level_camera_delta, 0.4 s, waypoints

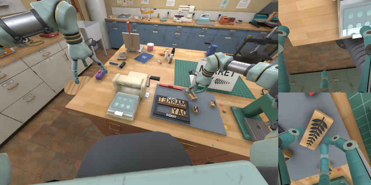R 415 503 459, 0 100 0, 97 0 23, 33, tips 0 -54 146, 8 5 147, -9 5 146. L -261 296 405, 0 100 0, 100 0 9, 142, tips 0 82 147, 71 -41 147, -71 -41 147. Base. Camera 560, 0 75 66, 100 0 0

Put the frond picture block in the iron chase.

R499518498500500500500t500500500i500500500m499500500 L500500500500500500500 B500500500
